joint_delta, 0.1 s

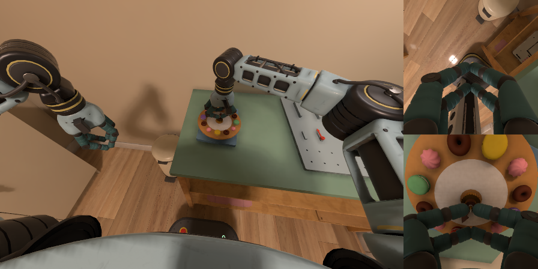R joints 96 14 -94 75 93 -85 -44, 536 -19 52, 8 2 -100, -26 97 0, 4, tips 19 -10 108, 19 10 108, -19 5 108, -19 -5 108. L joints 105 90 -85 134 -75 104 -4, 323 316 122, 0 -1 -100, 64 -77 1, 0, tips 18 5 130, 19 -8 131, -19 -7 131, -19 7 130. Torso joints 562. Base. Camera 127 9 454, 60 6 -80, 11 -99 0

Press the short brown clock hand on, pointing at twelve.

R498500499499499501500496t500510492i500485487m500487488r500513488 L500500500500500500500500t500499499i500504498m500503499r500496498 B500500500
